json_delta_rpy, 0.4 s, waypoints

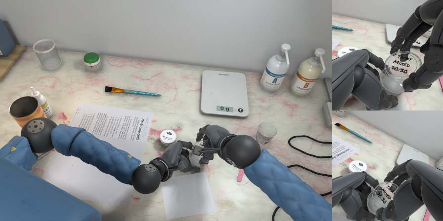R 546 -271 78, -3 26 -96, 100 7 -2, 51, tips 15 13 124, 27 87 125, 6 76 123, -14 42 57. L 544 -256 17, 17 -70 -69, -96 -29 5, 25, tips 15 -18 123, 26 -73 125, 6 -45 63, -14 -43 56. Camera 144 -231 759, 61 10 -78, 17 -99 0

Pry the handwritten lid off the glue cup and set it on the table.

{"right": {"position": {"x": 0.7, "y": -6.1, "z": 16.5}, "rotation": {"roll": 0.1, "pitch": 0.1, "yaw": 0.0}, "grip": 0.38, "thumb": {"thumb_x": 3.4, "thumb_y": 24.4, "thumb_z": -4.1}, "index": {"index_x": -1.0, "index_y": -18.0, "index_z": -1.0}, "middle": {"middle_x": 0.0, "middle_y": -2.3, "middle_z": -0.6}, "ring": {"ring_x": 0.0, "ring_y": 0.6, "ring_z": -0.7}}, "left": {"position": {"x": 0.7, "y": 0.4, "z": -0.9}, "rotation": {"roll": 0.1, "pitch": -0.1, "yaw": -0.1}, "grip": 0.10, "thumb": {"thumb_x": 5.2, "thumb_y": -33.8, "thumb_z": -9.9}, "index": {"index_x": -3.0, "index_y": 33.8, "index_z": -12.1}, "middle": {"middle_x": 0.0, "middle_y": 0.0, "middle_z": -0.1}, "ring": {"ring_x": 0.1, "ring_y": -0.2, "ring_z": -0.3}}}
